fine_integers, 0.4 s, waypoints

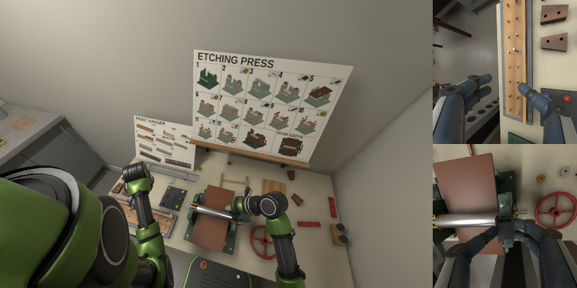R 327 -10 1053, 1 12 -99, 0 -99 -12, 22, tips 0 -19 144, 12 20 147, -12 21 147. L 279 448 1017, -47 28 -84, 85 -11 -51, 43, tips 0 31 145, 12 -30 146, -12 -30 146. Base. Camera 106 21 1776, 62 17 -77, 26 -97 0
32747,-956,105291,-30190,58,-137,2247,0,-1904,14394,1151,2047,14662,-1152,2061,14678,27879,44845,101679,-20000,-16475,2586,4344,0,3065,14484,1151,-2985,14610,-1152,-2994,14625,0,0,0

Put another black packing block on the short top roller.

32900,-866,104004,-30329,58,-145,808,0,898,12994,1152,-848,13360,-1151,-938,13278,27834,44817,101700,-20130,-16420,2554,4265,0,3025,14479,1151,-2994,14604,-1151,-3003,14619,3,23,1
